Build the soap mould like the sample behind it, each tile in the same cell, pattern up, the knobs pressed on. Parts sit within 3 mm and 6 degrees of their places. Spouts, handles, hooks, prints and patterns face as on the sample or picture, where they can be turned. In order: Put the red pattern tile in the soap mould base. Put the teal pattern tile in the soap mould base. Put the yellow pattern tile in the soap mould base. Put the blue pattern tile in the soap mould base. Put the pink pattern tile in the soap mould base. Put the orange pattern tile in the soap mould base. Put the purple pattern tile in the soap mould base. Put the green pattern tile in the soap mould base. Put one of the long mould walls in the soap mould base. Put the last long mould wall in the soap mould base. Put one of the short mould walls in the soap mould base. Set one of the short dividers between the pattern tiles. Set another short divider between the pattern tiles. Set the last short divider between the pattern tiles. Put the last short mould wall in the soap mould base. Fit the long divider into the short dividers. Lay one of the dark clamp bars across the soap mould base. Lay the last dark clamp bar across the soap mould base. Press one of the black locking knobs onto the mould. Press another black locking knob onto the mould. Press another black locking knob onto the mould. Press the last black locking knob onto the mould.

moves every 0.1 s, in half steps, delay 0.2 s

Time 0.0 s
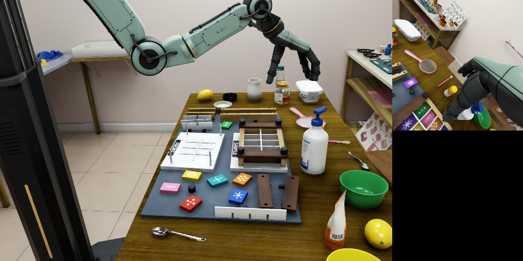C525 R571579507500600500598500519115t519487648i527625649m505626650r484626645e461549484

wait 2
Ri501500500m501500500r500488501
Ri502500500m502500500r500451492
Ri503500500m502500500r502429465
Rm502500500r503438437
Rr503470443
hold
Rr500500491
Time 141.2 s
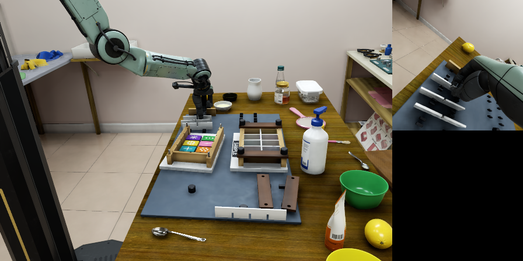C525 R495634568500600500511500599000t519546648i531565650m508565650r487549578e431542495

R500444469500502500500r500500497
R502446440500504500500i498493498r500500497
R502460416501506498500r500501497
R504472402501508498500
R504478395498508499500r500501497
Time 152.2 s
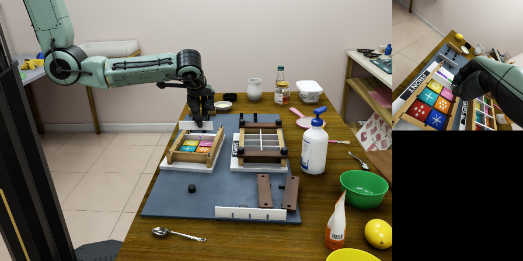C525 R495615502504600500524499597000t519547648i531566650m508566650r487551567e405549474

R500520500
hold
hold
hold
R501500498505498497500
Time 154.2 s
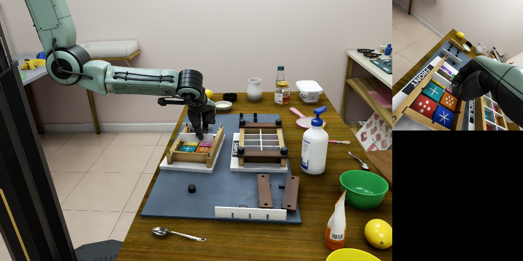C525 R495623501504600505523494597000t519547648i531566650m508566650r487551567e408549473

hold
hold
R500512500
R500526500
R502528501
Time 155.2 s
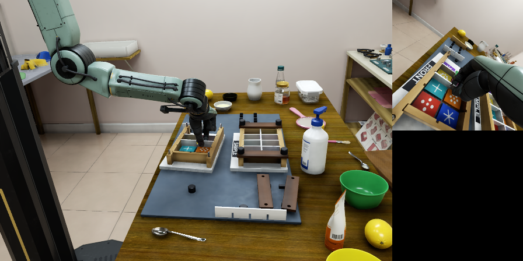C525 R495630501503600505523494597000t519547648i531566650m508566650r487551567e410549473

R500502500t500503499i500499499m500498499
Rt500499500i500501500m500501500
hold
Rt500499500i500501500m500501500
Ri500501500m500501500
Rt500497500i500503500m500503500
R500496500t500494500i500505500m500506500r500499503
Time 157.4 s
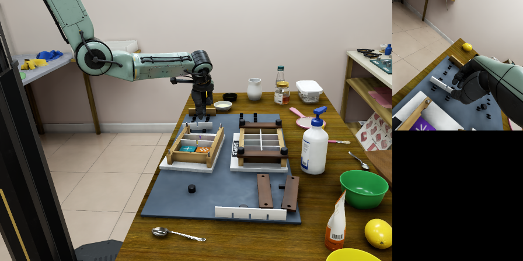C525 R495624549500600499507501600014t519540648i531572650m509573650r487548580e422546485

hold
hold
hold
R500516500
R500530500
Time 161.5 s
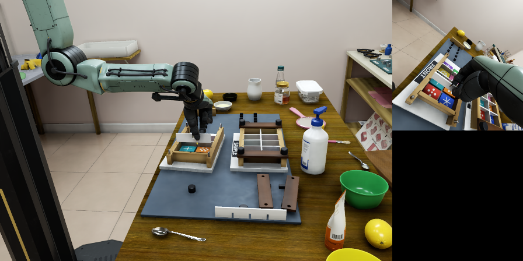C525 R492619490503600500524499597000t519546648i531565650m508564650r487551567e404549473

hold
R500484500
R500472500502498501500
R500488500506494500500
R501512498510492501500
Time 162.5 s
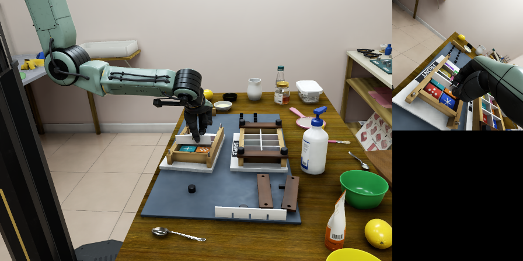C525 R492620490503600507519492598000t519546648i531565650m508564650r487551567e407549472

hold
R500504500
R501506502
R501508502500502500500
R500508500
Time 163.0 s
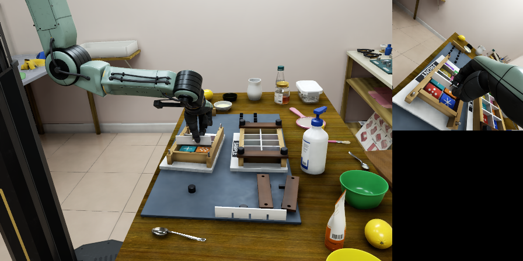C525 R492620490504600507519492598000t519546648i531565650m508564650r487551567e407549472

R498506499501500498500
R500504500t500511497i499494498r500501500
R498504501
R496504501
R498504499499500502500
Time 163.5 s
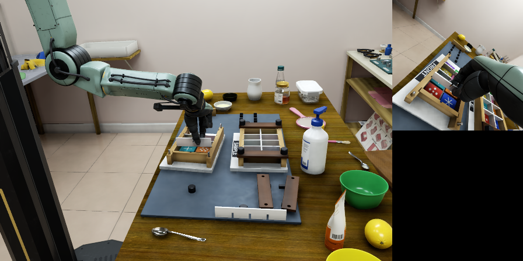C525 R492622491504600508520492598000t519546648i531565650m508564650r487551567e407549472

R502504499501500504500
R504506499501500504500
R502506499502500507500
hold
R502500501
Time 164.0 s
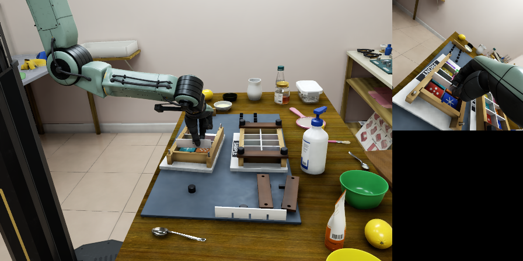C525 R492624491501600508520492598000t519546648i531565650m508564650r487552567e409549472

hold
hold
R500514500
R500526500
R500528500
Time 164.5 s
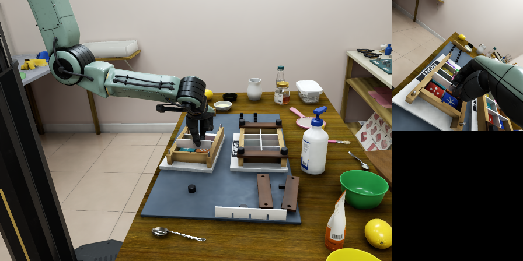C525 R492624491500600509520492598000t519546648i531565650m508564650r487552567e410549471

R500522500
R500512500
hold
hold
R500500500t500509497i499496498m500496498
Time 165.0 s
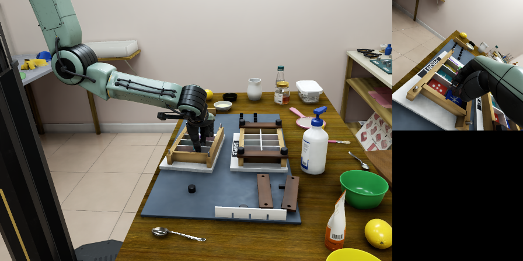C525 R492630491500600509520491598000t519546648i531565650m508564650r487552567e412549471

R500502500t500503499i500499499m500499499
Rt500499500i500501500m500501500
hold
Rt500499500i500501500m500501500
Rt500499500i500501500m500501500
Rt500497500i500503500m500503500
R500496500t500493500i500507500m500508500r500499503
R500476500r500499506
R501456504t500497500r500499506
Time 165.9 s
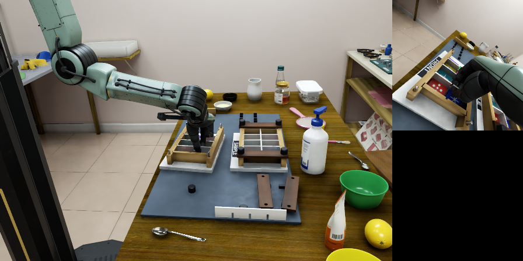C525 R493630491500600509520492598008t519542649i531569650m508569650r487551568e412549471

R499452525m500502500r500499507
R499458549499500502500r500499506
R502476575498498501500r500498505
R503494594498498501500r500499503
R503502602499498504500
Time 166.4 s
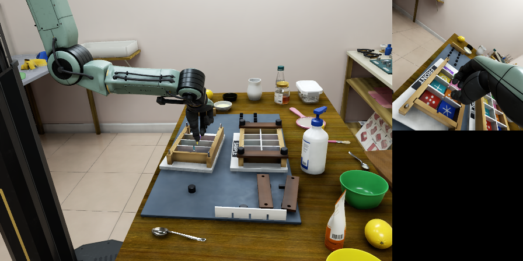C525 R493619501499600507519493598016t519538649i531574650m508574650r487549578e408549473

R502502604
R502502604499498502500
R502504604
R503504602499500502500
R503502602
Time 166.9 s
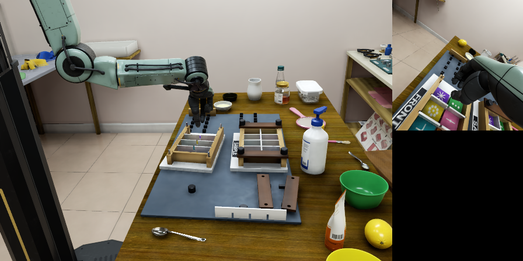C525 R493620529497600504518496598016t519538649i531574650m508574650r487549579e412548477

R502502604501498502500
R502502604
R503502602499498502500
R503504602
R502504604499498502500
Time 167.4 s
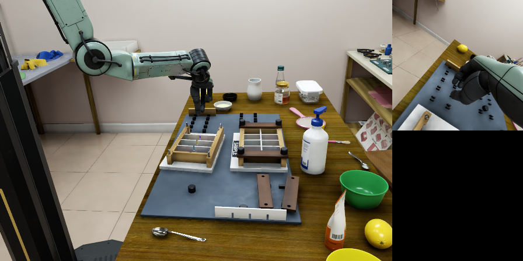C525 R494620557494600503516498599016t519538649i531574650m508574650r487549579e422546486

R503502602
R503500594499500502500
R503504582
R502516552
R500526521
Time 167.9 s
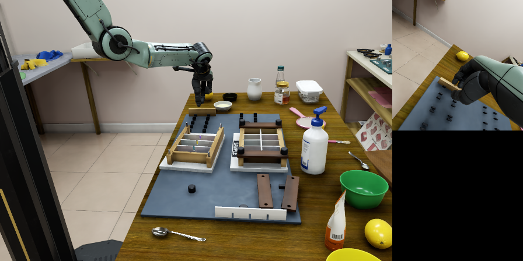C525 R494621583492600501515501599016t519538649i531574650m508574650r487549579e434539502

R501518502
hold
R501500498
hold
R500504500
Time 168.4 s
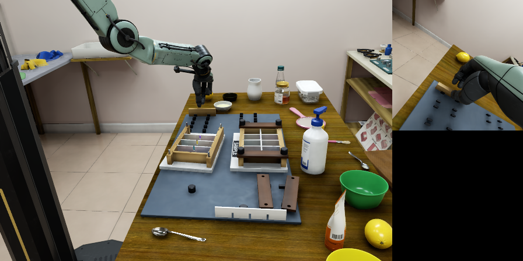C525 R494625586492600501516500599016t519538649i531574650m508574650r487549579e437537505

R498512499
R498522499
R498526499
R500524500
R500522500
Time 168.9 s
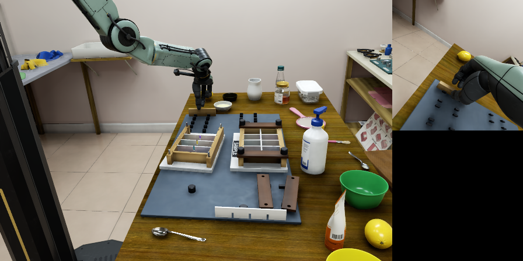C525 R494629586492600501516500599016t519538649i531574650m508574650r487549579e438536506

R498520499
R498512499
hold
hold
R500500500t500502500i500499500m500498500
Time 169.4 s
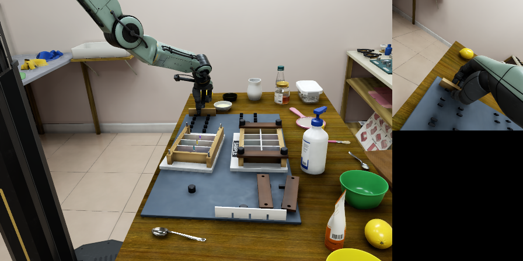C525 R494633586492600502516500599016t519538649i531574650m508574650r487549579e440534508

R500502500t500505500i500496500m500495500
Rm500495500
Rt500505500i500496500m500495500
Rt500504500i499495500m500495500
Rt500499500m500499500
Rt501503499i499499500m500498499
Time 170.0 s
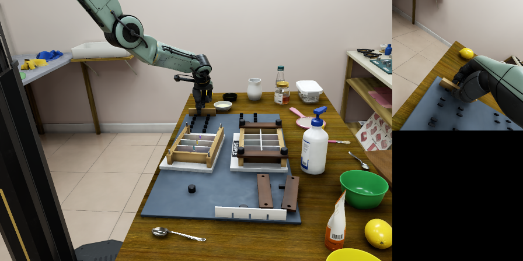C525 R494633586492600502516500599007t519543649i531569650m508569651r487549579e440534508

R500498500t501509497i499498499m499496498r500500498
R500474500t502514495i499497498m499494497r500500496
R501450498t501514496i499495498
R499450487500516500500m500493497r500500496
R501460475498534499500i499494498r500500497
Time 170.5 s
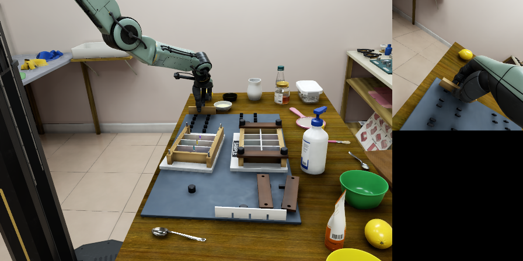C525 R494628586492600501516500599005t519544648i530569650m508568650r487549576e437537505

R500472469498544499500r500500497
R503482466500552500500r500501497
R502492463500554500500
R501494465500554500500r500501497
R501494465500552500500
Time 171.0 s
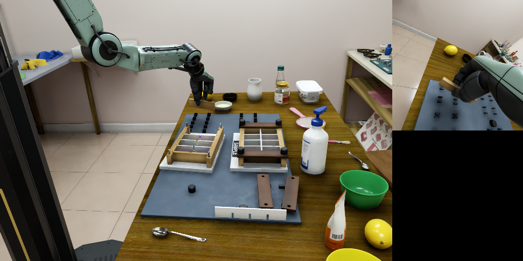C525 R494621578493600504555500584005t519544648i530569650m509568650r487549571e421545493

R501494465498550499500r500501497
R503494466498550499500
R503494466499552498500
R501494465498554499500r500501499
R501494465498554499500
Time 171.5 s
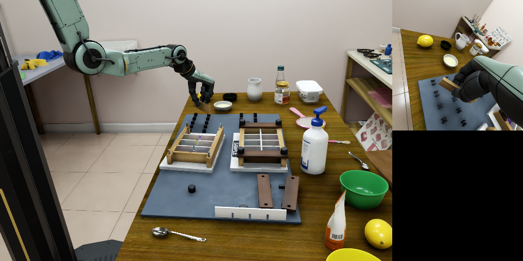C525 R495619568496600507588500548005t519544648i530569650m509568650r487551568e412548487

R502494463496556499500
R502494461496558499500
R503494459498560499500
R503492459498564499500
R503492459498564501500
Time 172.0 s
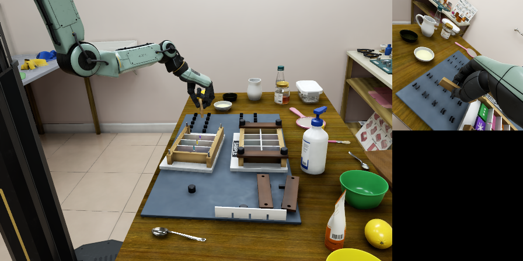C525 R496617557500600507600500495005t519544648i530569650m509568650r487551567e409548486

R503492457498564501500
R503494457497564503500
R501494459497564503500
R503492459497564503500
R503492457497564503500t500511496
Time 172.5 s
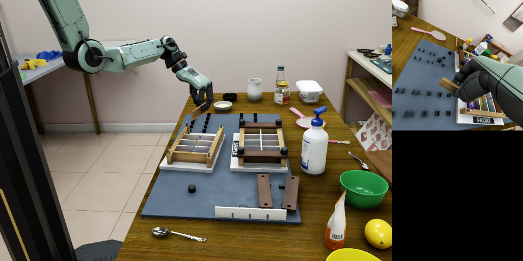C525 R497614546504600506579501438005t519544648i530569650m509568650r487551567e413547492

R503492457497564503500
R503492457497564503500
R503492459497564503500
R503492457497564503500
R503492459499564504500
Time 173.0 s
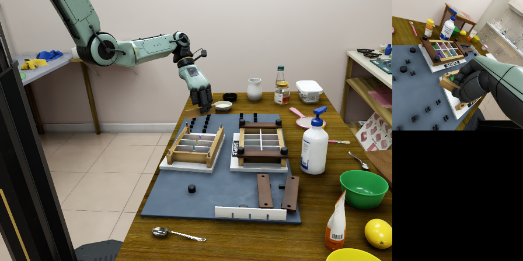C525 R498612534505600502529501404005t519544648i530569650m509568650r487551567e423543500

R503492459499564504500
R503506466499552502500
R501528475499534502500
R499542487499518502500
R501540498
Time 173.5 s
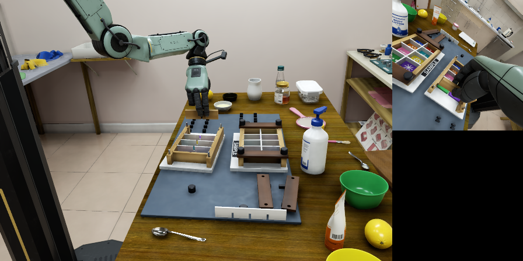C525 R499613524505600500479500402005t519544648i530569650m509568650r487551567e433539502

R500526500499502502500
R500510500
hold
hold
R502504501495498505500
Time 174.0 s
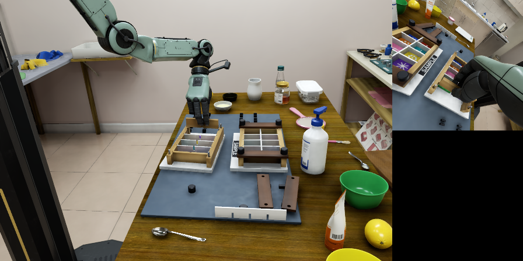C525 R499619524504600499475500403005t519544648i530569650m509568650r487551567e436537504

R504508501492498508500
R503508503494500507500
R500506500t499511497i500495498m499492496
R500506500
R501504498
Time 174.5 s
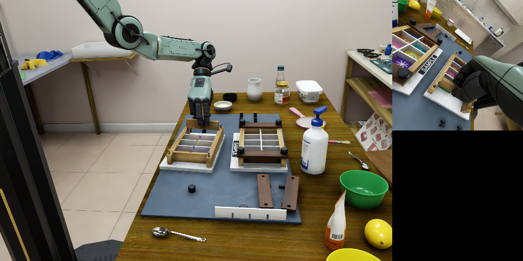C525 R499621524499600495476495403005t519544648i530569650m509568650r487551567e440534508

R502504499
hold
R502502501499500498500
R500504500
R496504499499500496500
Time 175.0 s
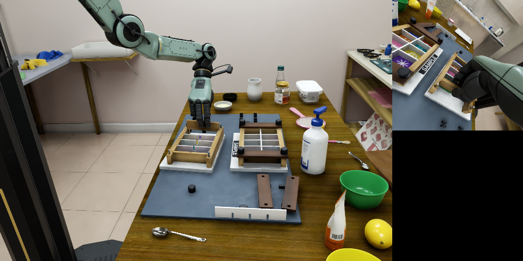C525 R500622524500600494476495403005t519544649i531568649m508568650r487551567e441534508

R496504501498500493500
hold
hold
R500500500
hold
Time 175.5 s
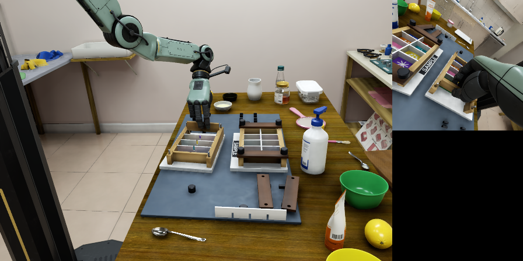C525 R499623524503600493476494403005t519544649i531568649m508568650r487551567e440534508

R500502500
R498514499501500498500
R498526499
R498530499
R500526500502500499500
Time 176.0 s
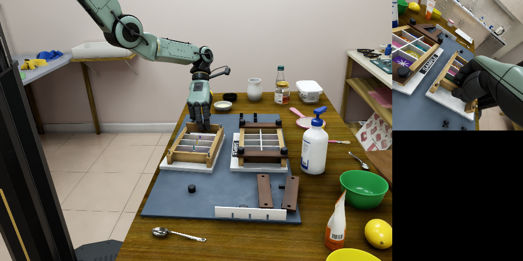C525 R499626524504600493476495403005t519544649i531568649m508568650r487551567e440533509

R500514500
hold
hold
R500502500t500509497i499497499m499495498
Rt500503499i500499500m500498499
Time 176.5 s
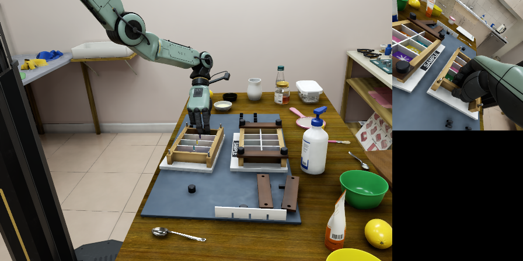C525 R499630524505600494476496403005t519544649i531568649m508568650r487551567e442532510

Rt500499500i500501500m500501500
hold
Rt500499500i500501500m500501500
Rt500499500i500501500m500501500
Rt500497500i500503500m500503500
R500496500t500495500i500505500m500505500r500499503
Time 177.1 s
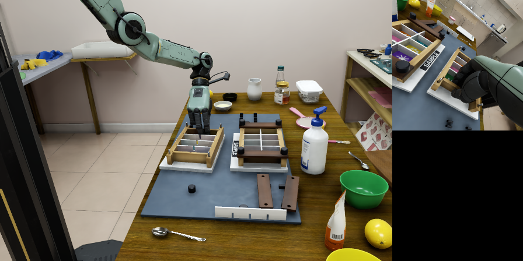C525 R499630524505600494476496403009t518542649i531570650m508570650r487551567e442532510

R500476500t501496500r500497507
R502454494t501498500i500502500r500497508
R507448473r500498508
R512456447499498502500r500500506
R520476420
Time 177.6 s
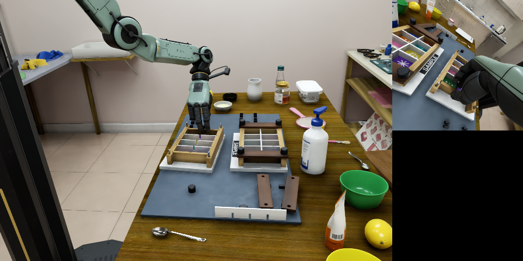C525 R500622521505600495476496403018t519537649i531575650m508575650r487548576e437536505

R527494402501498502500
R529502394
R527502393500498500500
R527502393500496500500
R527502393
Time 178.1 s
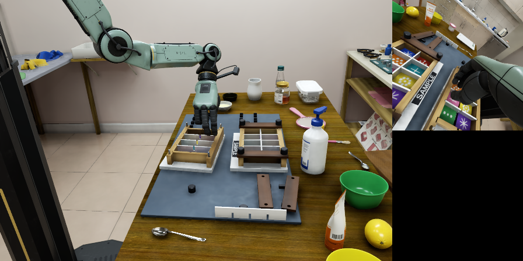C525 R507619496503600496478497403018t519537649i531574650m508575650r487549579e433542492

R529502394500498500500
R529502394500498500500
R529502394500498500500
R529502394500496500500
R529502394
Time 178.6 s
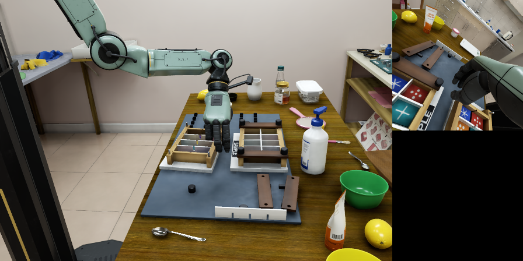C525 R514620467501600498480499402018t519537649i531574650m508575650r487549579e433543482

R529502394498498499500
R529502394500498500500
R529502394500498500500
R529500394500498500500
R529500396500498500500
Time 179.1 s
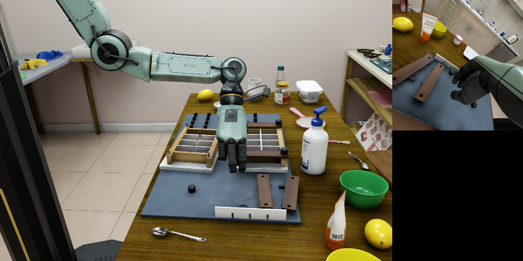C525 R522621438501600500483500402018t519537649i531574650m508575650r487549579e440541473

R527500402
R524502411498498499500
R519500431
R513500454500498500500
R506500477
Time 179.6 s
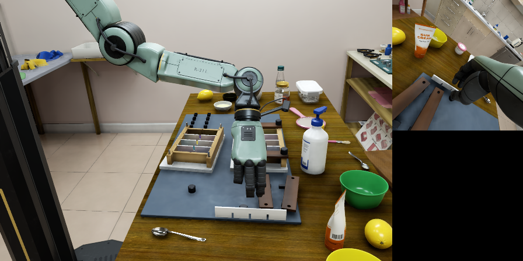C525 R529621414500600500484500401018t519538649i531574650m508575650r487549579e450534462

hold
hold
hold
hold
hold
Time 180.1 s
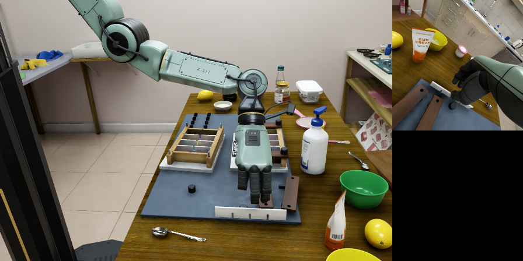C525 R529621411500600500485500401018t519537649i531574650m508575650r487549579e452533461

R500498500e495512503
Re491524504
Re489532503
Re489534503
Re489538503
Re491542504
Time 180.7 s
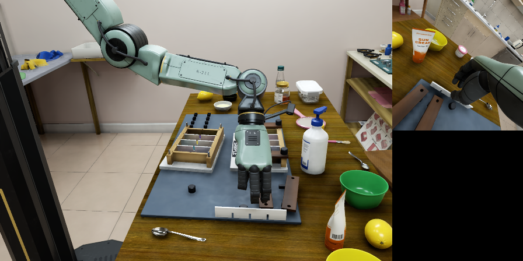C525 R529621411500600500485500401018t519537649i531574650m508575650r487549579e449540461

Re491546504
Re491546502
Re493544502
Re496542501
Re498540501
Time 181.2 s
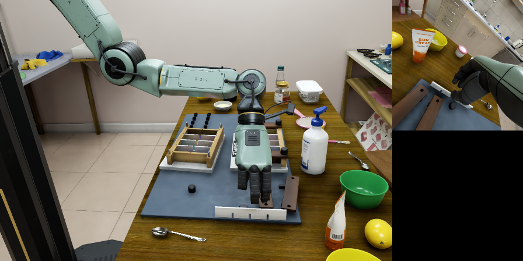C525 R529621411500600500485500401018t519537649i531574650m508575650r487549579e447552462

Re498538501
Re499534502
Re500528500
R500502500e500520500
Re500514500
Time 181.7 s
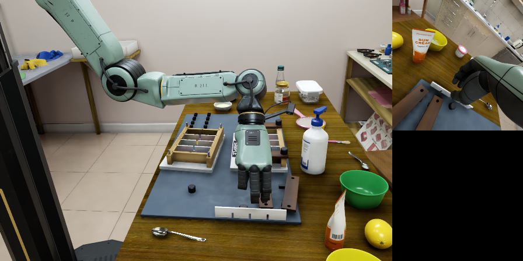C525 R529621411500600500485500401018t519537649i531574650m508575650r487549579e446562462

hold
hold
hold
hold
R500512500t500503500i500498501m500497500
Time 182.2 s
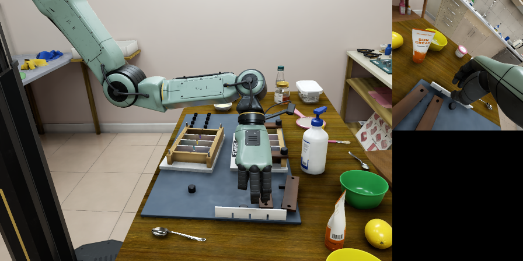C525 R529621411500600500485500401018t519537649i531574650m508575650r487549579e446564462

R500524500t500505500i500496501m500495500
R500526500t500502500i500498500m500499500
R500518500t500505499i499497499m500497499
R500510500t500501500m500499500
hold
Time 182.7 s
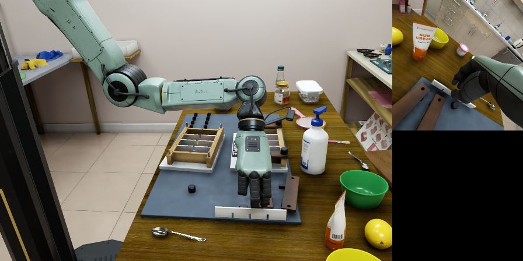C525 R529626411500600500485500401011t519541649i531571650m508572650r487549579e446564462

Ri500499500
hold
R500502500
R500514500
R500528500
R502532501
R502528501
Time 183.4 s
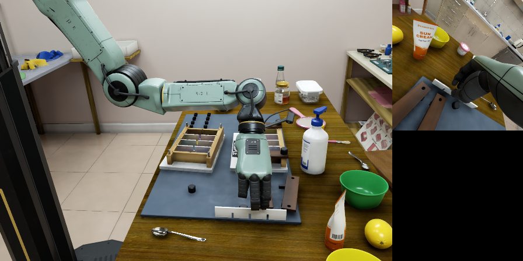C525 R529628411500600500485500401009t519542649i530570650m508570650r487549579e447563462

R500516500
hold
hold
hold
R500502500t500504500i500497500m500496500
